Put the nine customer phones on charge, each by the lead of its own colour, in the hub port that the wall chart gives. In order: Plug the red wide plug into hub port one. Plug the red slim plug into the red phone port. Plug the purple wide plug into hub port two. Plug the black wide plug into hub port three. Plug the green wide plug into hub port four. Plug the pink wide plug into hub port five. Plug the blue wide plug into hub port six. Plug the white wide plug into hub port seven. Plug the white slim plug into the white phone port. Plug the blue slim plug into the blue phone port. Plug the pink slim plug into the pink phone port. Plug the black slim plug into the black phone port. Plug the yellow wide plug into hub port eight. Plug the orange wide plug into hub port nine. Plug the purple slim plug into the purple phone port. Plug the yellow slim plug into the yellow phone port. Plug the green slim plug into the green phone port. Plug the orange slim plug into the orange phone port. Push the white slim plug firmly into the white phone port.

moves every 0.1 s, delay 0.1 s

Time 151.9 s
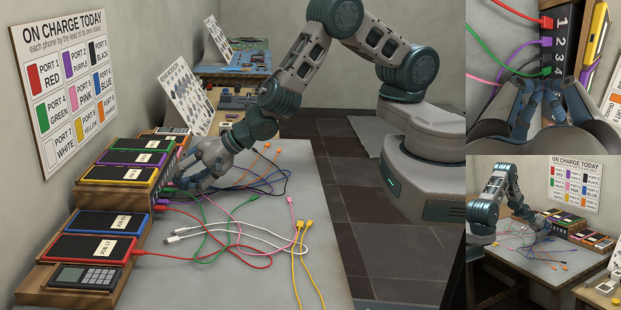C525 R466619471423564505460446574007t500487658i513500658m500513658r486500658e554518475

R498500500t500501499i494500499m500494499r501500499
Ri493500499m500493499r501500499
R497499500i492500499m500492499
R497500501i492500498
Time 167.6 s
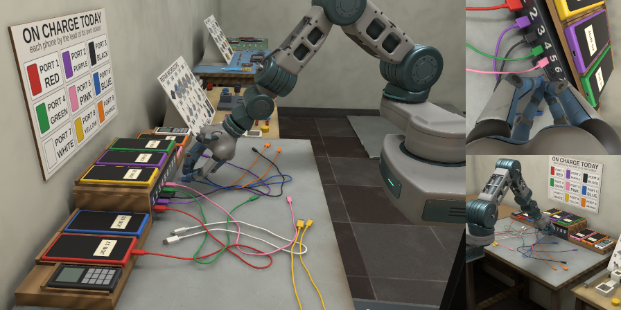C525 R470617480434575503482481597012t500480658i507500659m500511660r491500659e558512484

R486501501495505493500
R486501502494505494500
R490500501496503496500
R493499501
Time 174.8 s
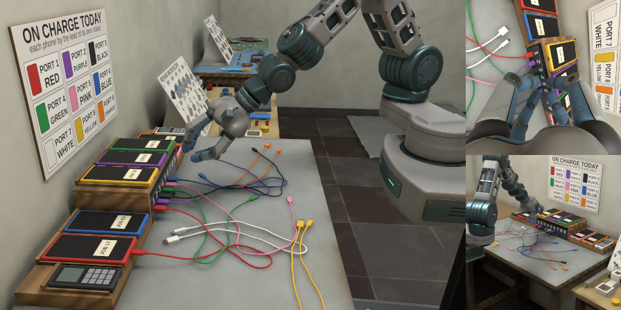C525 R476593457428569493461468586023t500479658i521500658m500521657r479500658e572498479

R507514466504484504500
R505522466504484504500
R503530467504484504500
R500536472503486504500
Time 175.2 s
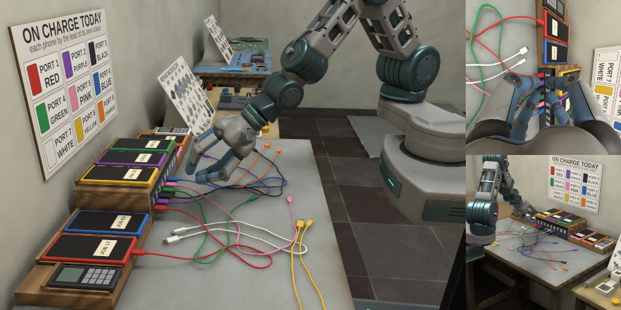C525 R479600442427566480443460572023t500479658i521500658m500521657r479500658e569501475

R497539478502488503500
R497534483501491503500
R497525488501494502500
R499513493500496501500
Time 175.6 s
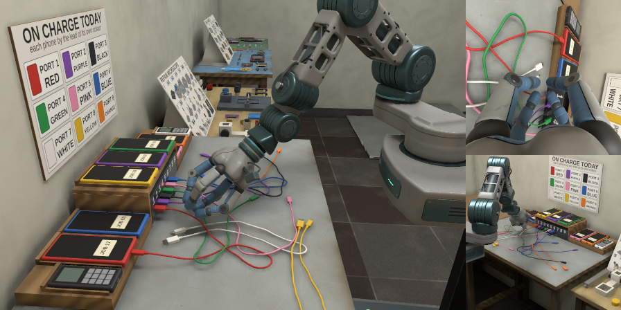C525 R478615432429563470435455561023t500479658i521500658m500521657r479500658e559511469

hold
hold
R500500500
R498501499
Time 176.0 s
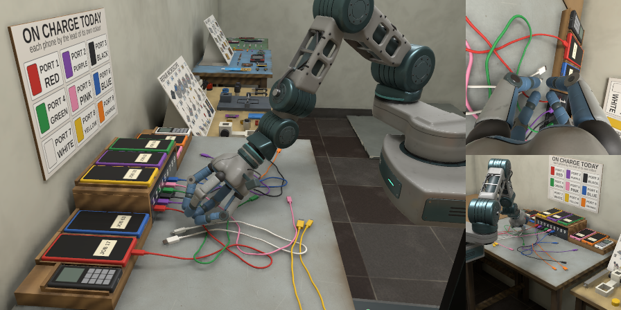C525 R478617431429563468433454559023t500479658i521500658m500521657r479500658e556514468

R491502493500502500500
R484504486500504500500e496511487
R481505483501504500500e493513484
R483504486500503500500
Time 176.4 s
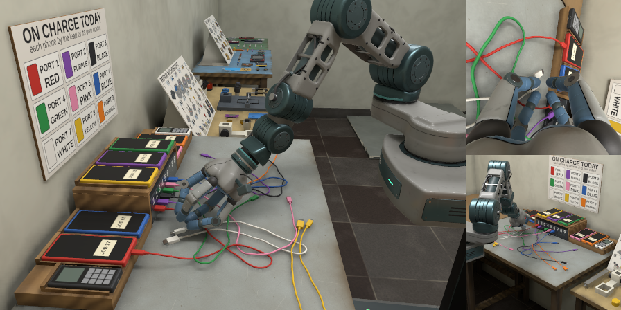C525 R473619427428563471435455561023t500479658i521500658m500521657r479500658e555516465

R488505491500502500500
R493505495
R497506498500501501500
R499507499
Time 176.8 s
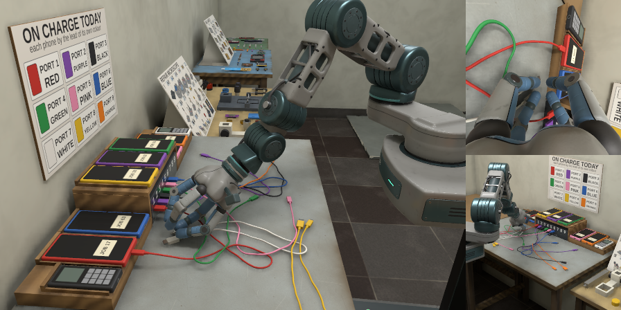C525 R468621424427563473437454563023t500479658i521500658m500521657r479500658e552520461

R500507499
R500507500t500505500i495500500m500495500r505500500
R500505501r505500500
R500504500t500505500i495500500r503500501
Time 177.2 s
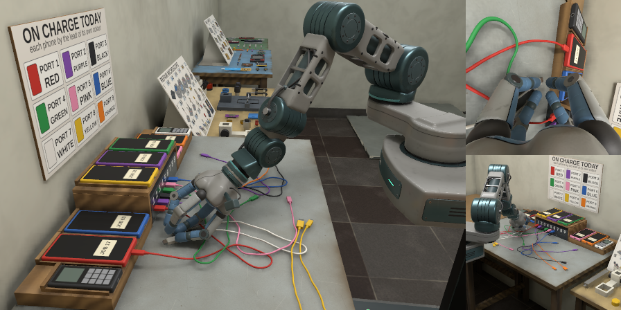C525 R468624424427563473438454563019t500481658i519500658m500519657r484500656e551522460

Rt500501500i494500500m500495500r498500501
R500504499i494500500m500495500
Ri494500500m500495500
Ri494500500m500495500
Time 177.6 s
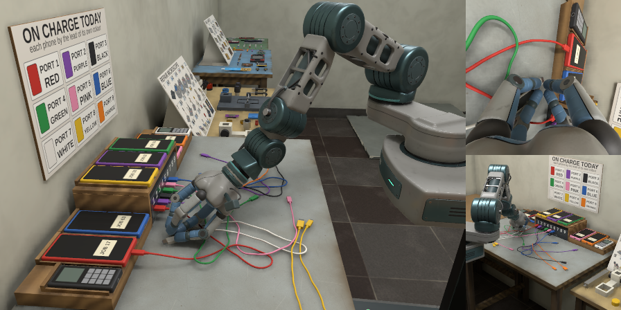C525 R468624424427562473438454563012t500482658i512500658m500513657r485500657e550523460

Ri494500499m500495500
Ri493500499m500494500
R500501500i492500499m500493499
R500498500m500492499
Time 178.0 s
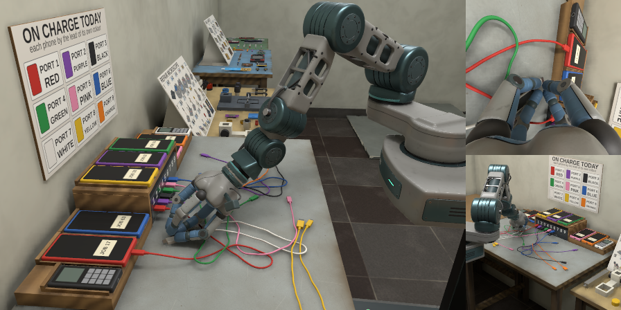C525 R468624424427563473438454563010t500482658i510500659m500511659r485500657e550523460

R500493500i492500498m500490498
R500487500t500506497i487500493m500488493r506500497
R500483500t500514493i476500485m500477485r518500491
R500482500t500520489i465500475m500467475r528500483
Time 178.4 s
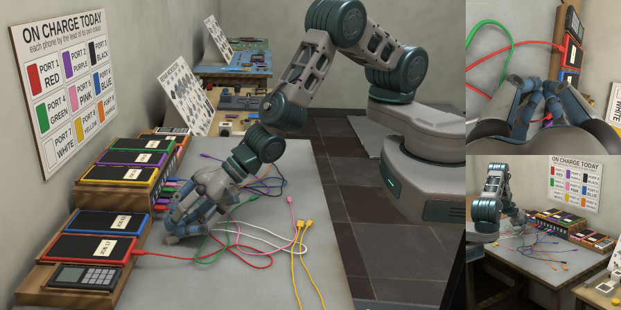C525 R468620424427563473437454563006t500485657i509500661m500510660r486500656e551520460

R500488500t500502501i493500497m500491497r500500502
Ri495500498m500494498r499500504
Rt500501502i497500498m500496498r499500503
Rt500504501i496500497r503500501
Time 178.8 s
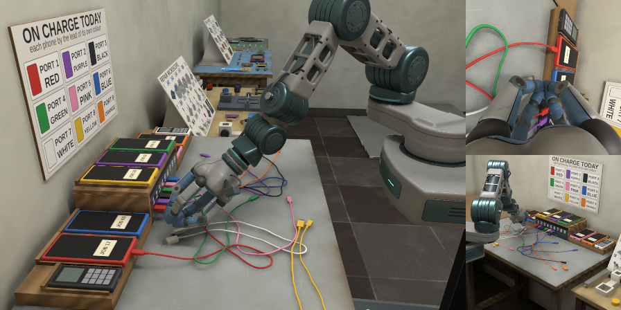C525 R468616424427563473437454563005t500487657i510500661m500511661r489500657e553517462

Rt500497500i506500497m500504497r496500500
R500499500t500492499i512500498m500509497r491500499
R500498500i510500497r491500499
hold
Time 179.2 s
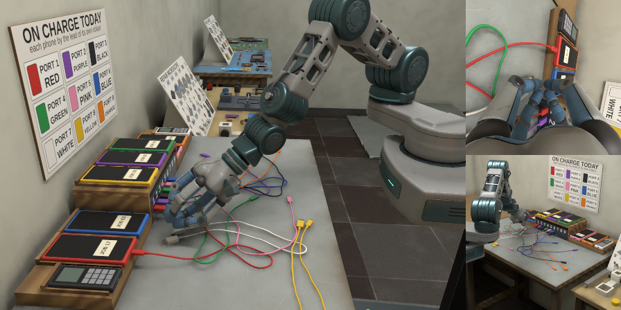C525 R468616424427563473438454563014t500483657i516500659m500516658r484500658e553517462

Ri502500499
hold
hold
R503492502500504500500
R506485504500509500500
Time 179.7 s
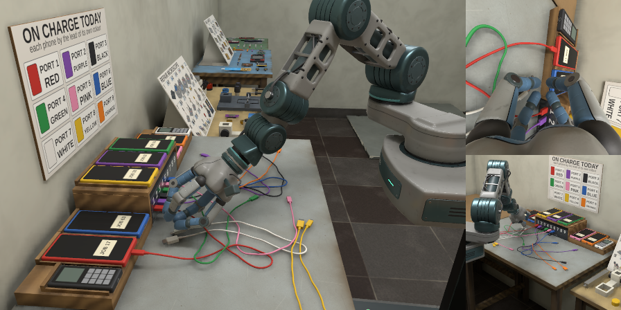C525 R468615424427563474438454564022t500480657i520500657m500520658r480500657e553517462

R509487505500513499500
R510494506500515499500
R510503506500516500500
R510509506500516500500
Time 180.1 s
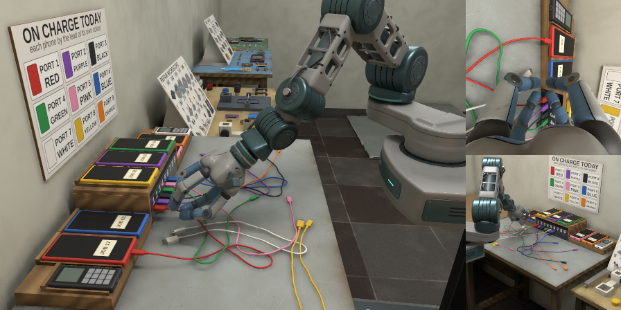C525 R472611427424563488450455574022t500480657i520500657m500520658r480500657e559513458

R509516506501513500500
R507518504501510501500
R504512502500506501500
hold
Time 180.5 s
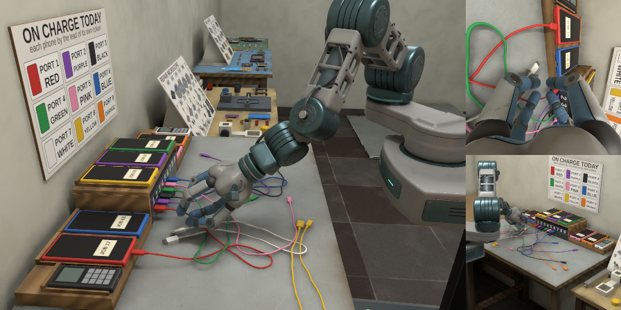C525 R475617429422563501464455582022t500480657i520500657m500520658r479500657e560518450

hold
hold
R492503494
R485506488501500499500
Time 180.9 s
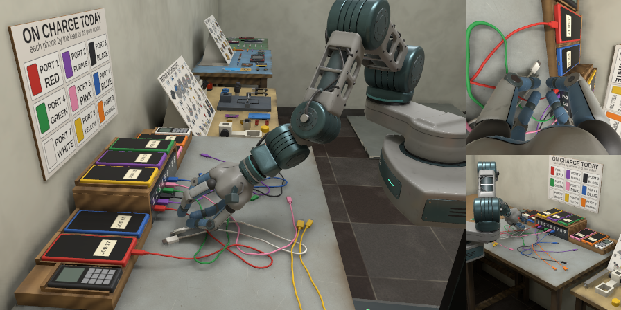C525 R475618429422563502465455582022t500480657i520500657m500520658r479500657e560519449

R483506487e490511494
R487505490e493511496
R493504495
R495506497
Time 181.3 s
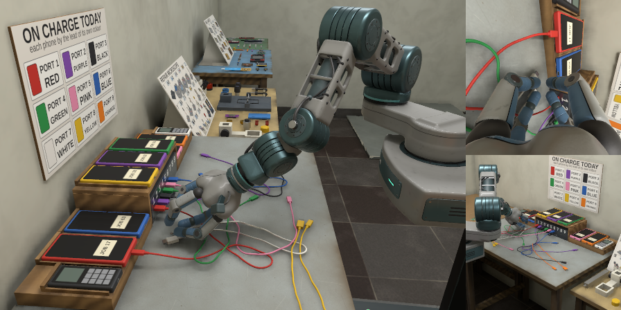C525 R469620424423564502465454582022t500480657i520500657m500520658r480500657e556524446

R497506498
R499507499
R500506500
R500506500t500504500i495500500m500495500r505500500
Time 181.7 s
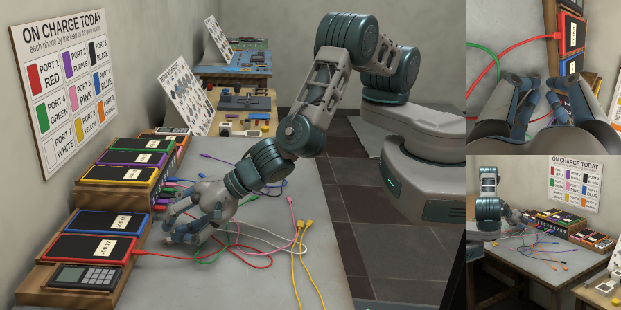C525 R468623424423564502465454582022t500480657i520500657m500520658r480500657e554526445

R500505500r504500500
Rt500505500i495500500m500494500r504500501
R500503501t500499500i495500500m500494500r504500500
Rt500499499i495500500m500494500r505500500
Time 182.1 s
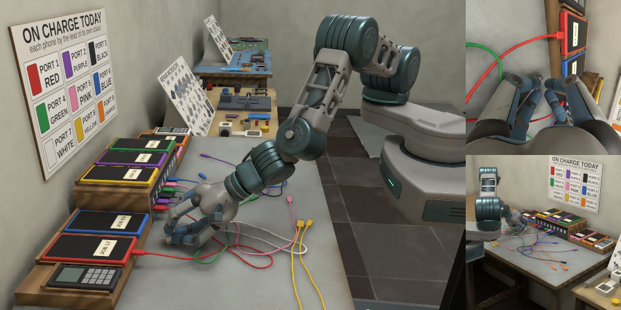C525 R468624424423563502465454582015t500481658i516500657m500515658r483500658e554527445

Ri495500500m500494500r506500500
R499503500i495500500m500494500r506500500
Ri494500500m500494500r506500500
Ri494500499m500493499r507500499
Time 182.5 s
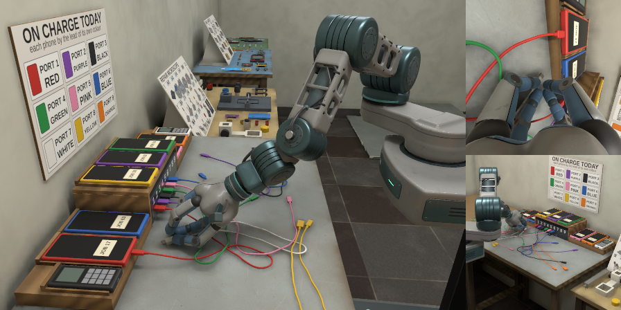C525 R468624424423563502465454582012t500480657i512500658m500511659r486500659e554528445

R499500499i492500499m500491498r508500499
R499497499i491500498r509500498
R499492500i490500498r510500498
R500486501i493500497r507500497
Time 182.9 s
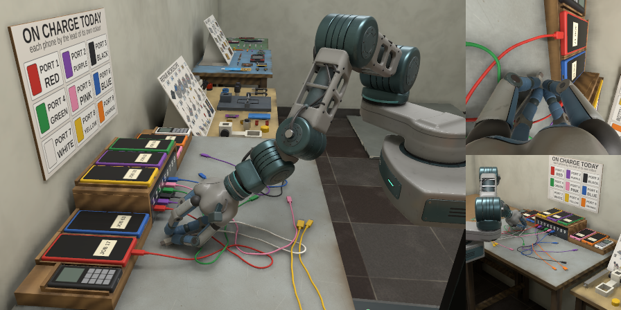C525 R468623424423564502465454582011t500480657i511500661m500510661r489500660e554527445

R500483500t500510495i478500487m500477486r521500487
R500483500t500504500i495500496m500495496r505500497
R500488500t500503501i496500497
Rt500500502
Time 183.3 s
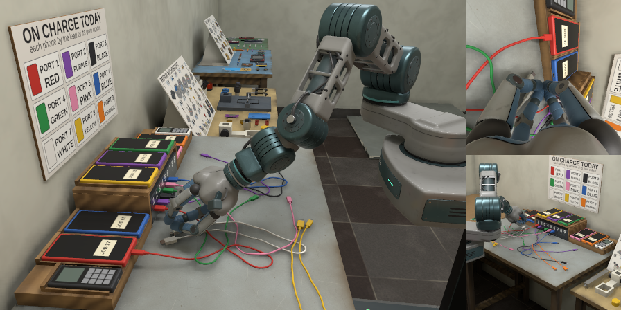C525 R468617424423563502465454582007t500485656i509500660m500511661r491500659e556522447

Rt500503501
Rt500504500
Rt500498500i507500498m500504497r493500498
R500499500t500493500i511500498m500509497r489500498
R500498500
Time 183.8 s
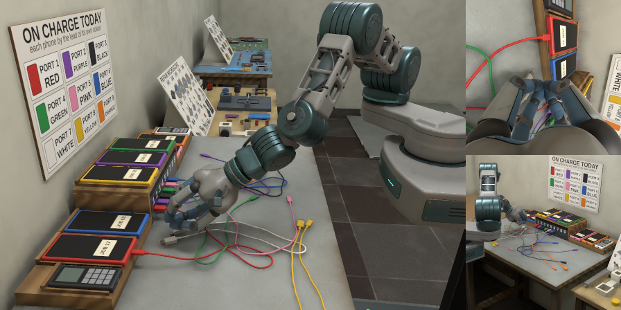C525 R468616424423563502465454582008t500486658i511500659m500513660r490500659e556522447

Rm500506499
Rt500499500
hold
hold
R500495501501496498500t500496500i504500500m500504500r495500500
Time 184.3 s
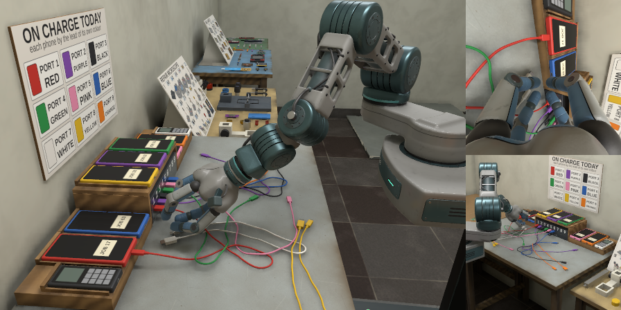C525 R468616424423563502465454582022t500479658i520500658m500520657r480500658e556521447

R501489502501492496500
R501488505502489494500i504500500m500504500r496500500
R501489506503486493500
R501493505503485492500
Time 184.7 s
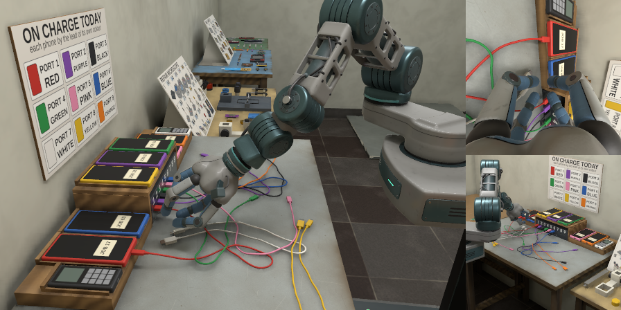C525 R469612425426567496455455577029t500476658i524500658m500524657r476500658e556516453

R501497505503485492500
R500501505504485492500
R500504505504485492500
R501508505504485493500
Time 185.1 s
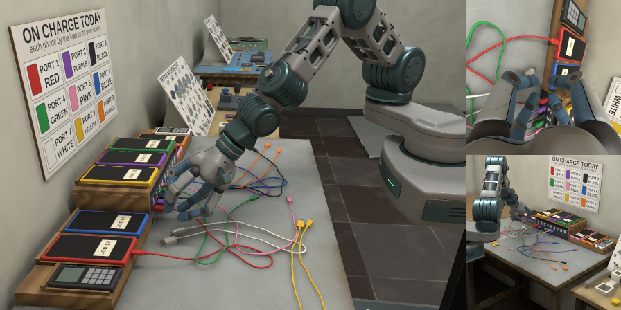C525 R469611426436576485434457562031t500475658i525500658m500525657r475500658e555511462

R501512505505486494500
R501514504504488494500
R501513502503491496500
R501508501
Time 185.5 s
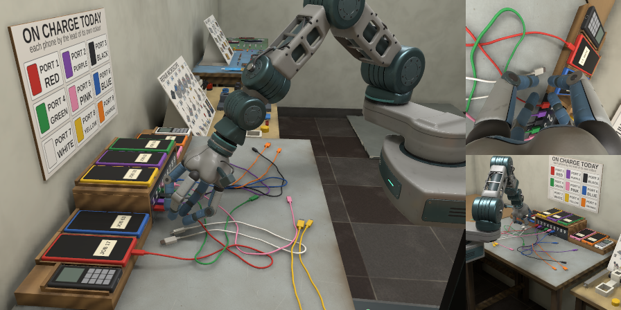C525 R470616428448582478419460544031t500475658i525500658m500525657r475500658e550512466

R501503500500499499500
hold
hold
R492503493
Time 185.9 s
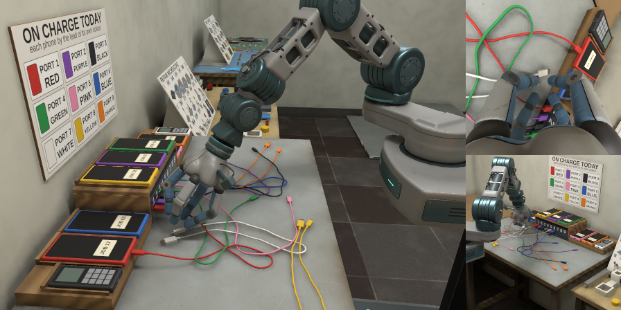C525 R470618428450584477417461540031t500475658i525500658m500525657r475500658e549513467

R485506486501499500500
R482507484
R484506485500499500500
R489504489
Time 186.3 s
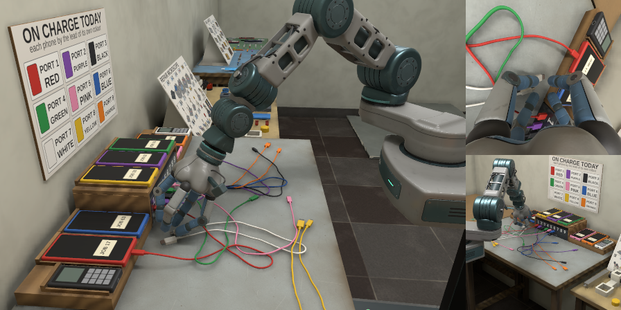C525 R465620424451584477416461539031t500475658i525500658m500525657r475500658e544516463

R492504493
R496505496e498507498
R498506499500500500500e498507499
R500506500e498505499
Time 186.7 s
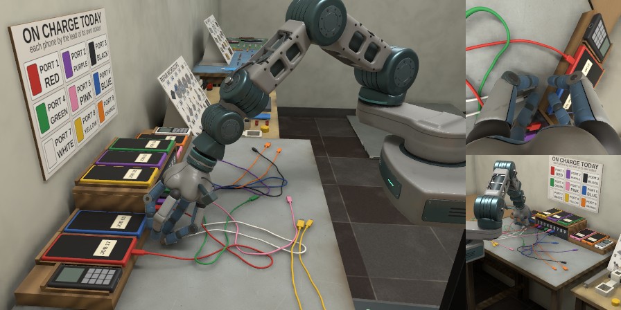C525 R461622420451584477416462538031t500475658i525500658m500525657r475500658e541520461

R500505500e498503499
R500503500e500502500
hold
hold
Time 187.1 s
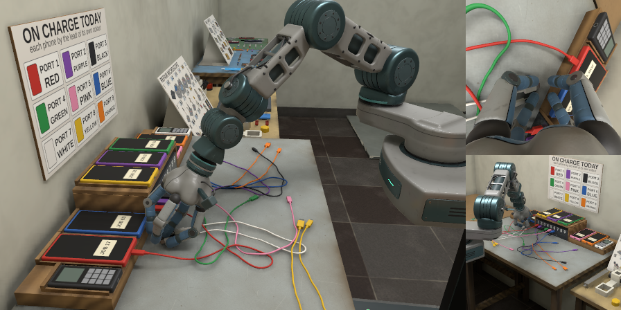C525 R461624420451584477416462538031t500475658i525500658m500525657r475500658e541521460

hold
Rt500506500i494500500m500495500r505500500
hold
Rt500506500m500495500r505500500
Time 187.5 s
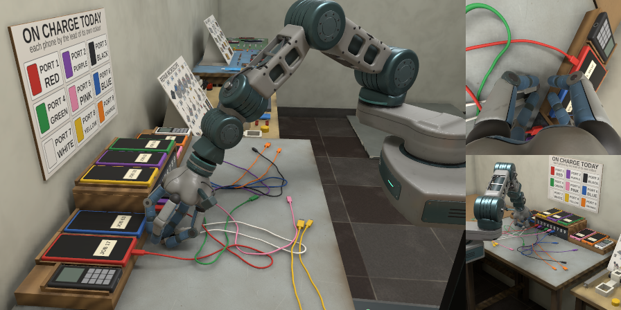C525 R461624420451584477416462538029t500476658i524500658m500524657r476500658e541521460

Rt500506500i494500500m500495500r506500500
R500501500t500506500i494500500m500495500r506500500
Rt500507499i494500500m500495500r507500499
Rt500507499i494500500m500495500r508500499
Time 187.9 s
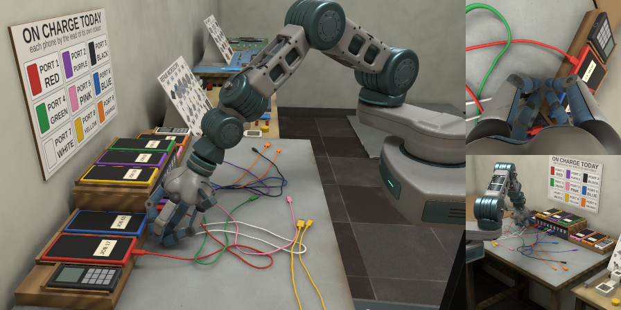C525 R461624420451584477416462538016t500483658i517500658m500518658r479500659e541521461

Rt500502499i494500500m500495500r509500498
Ri494500500m500495500r509500498
Ri494500500m500495500r510500498
Rm500494499r506500498
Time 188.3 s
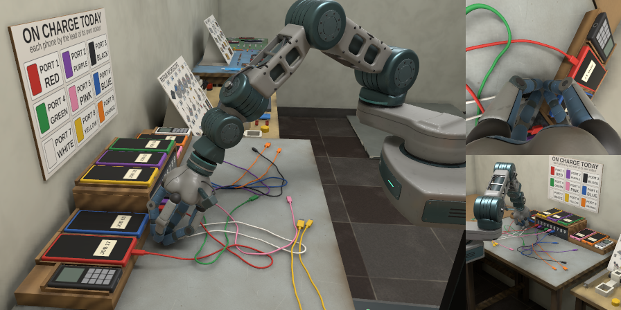C525 R461624420451584477416462538010t500484659i511500658m500513658r483500659e541521461

R500502499m500493499r504500498
R500502499t500508496i490500494m500491495r512500494
Rt500517491i476500484m500477485r526500485
Rt500526484i464500472m500466473r538500473
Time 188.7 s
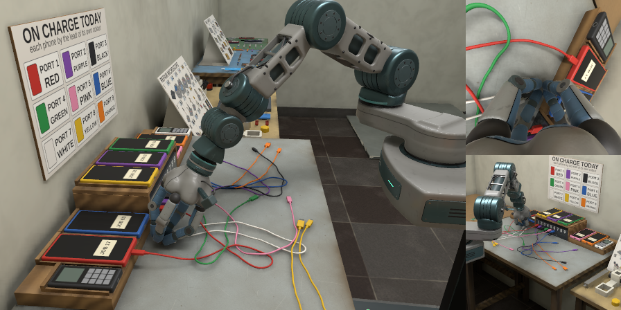C525 R461624420451584477416461538008t500484659i509500659m500511659r484500659e541521460

R500501499t500528481i462500469m500464470r541500469
Rt500528482i463500470m500464471
Rm500465472
hold
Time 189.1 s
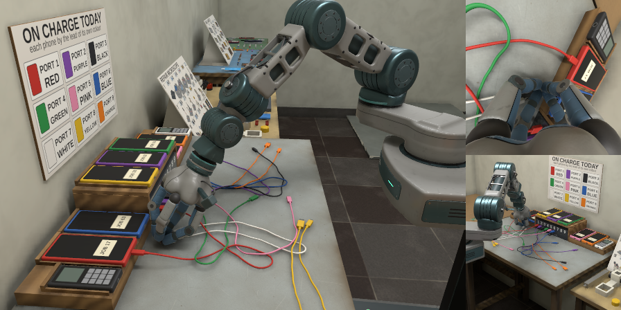C525 R461624420451584477416461538006t500484658i507500658m500509657r484500659e541521460

hold
R500499492
R500498484
R500499482
R500500485t500527483i465500471r541500469
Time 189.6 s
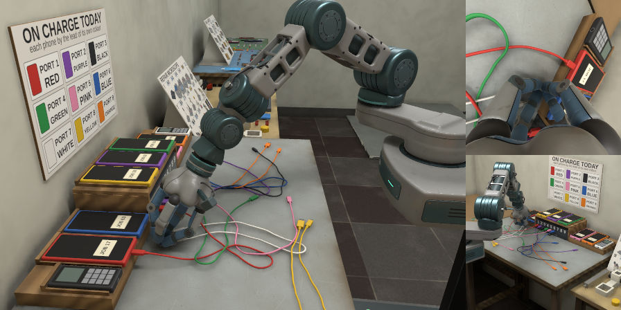C525 R461623417451584477416462538006t500485658i507500658m500509657r483500660e541521459

R500500492t500518488i476500480m500476481r532500478
R500501496t500499497i499500494m500498494r511500491
R500501499t500487501i516500500m500514500r495500497
Rt500486502i518500501m500515501r492500497
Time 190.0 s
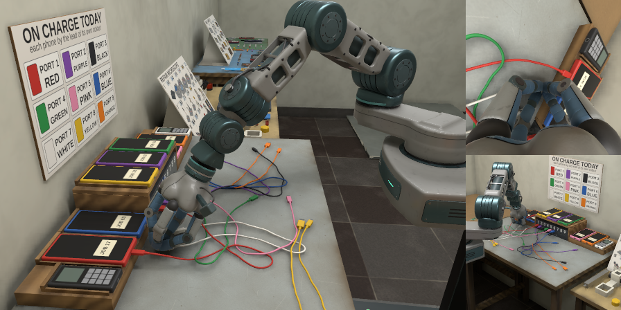C525 R461623413451584477416462538003t500488655i508500656m500510656r482500660e540522456

Rt500487503r490500499
Rt500495501r494500500
Rt500499500
R500499500
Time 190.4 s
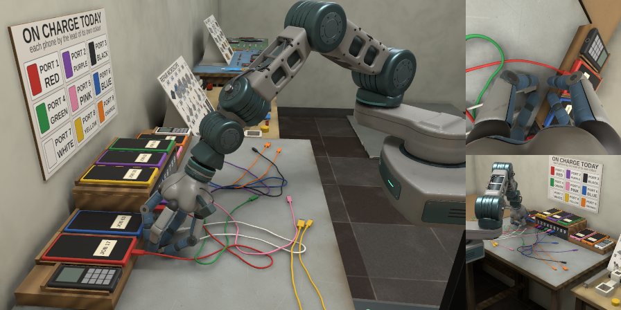C525 R461624413451584477416462538032t500473658i524500657m500524657r474500657e540522456

R500496500t500501500
R500492500
R500487500
R500484500
